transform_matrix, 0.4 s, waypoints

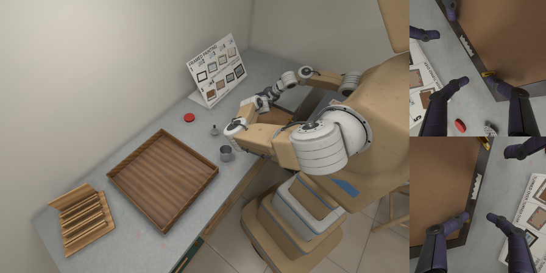R 532 -98 46, 45 28 -85, 72 45 53, 32, tips 0 -25 146, 0 24 147. L 492 28 47, 51 -17 -84, -80 27 -54, 33, tips 0 25 146, 0 -24 146. Base. Camera -63 590 872, 55 -29 -78, -54 -84 -7
right matrix: -0.526 0.720 0.453 0.532 0.851 0.446 0.279 -0.098 -0.001 0.532 -0.847 0.046; gripper: 0.032; thumb: 0.000 -0.025 0.146; index: 0.000 0.024 0.147
left matrix: -0.316 -0.802 0.507 0.492 -0.949 0.266 -0.172 0.028 0.003 -0.535 -0.845 0.047; gripper: 0.033; thumb: 0.000 0.025 0.146; index: 0.000 -0.024 0.146
base: 0.000 0.000 0.000

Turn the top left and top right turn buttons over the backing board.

right matrix: -0.526 0.720 0.453 0.531 0.851 0.445 0.280 -0.099 0.000 0.532 -0.846 0.046; gripper: 0.035; thumb: 0.000 -0.027 0.147; index: 0.000 0.025 0.147
left matrix: -0.316 -0.802 0.507 0.491 -0.949 0.265 -0.171 0.026 0.003 -0.535 -0.845 0.047
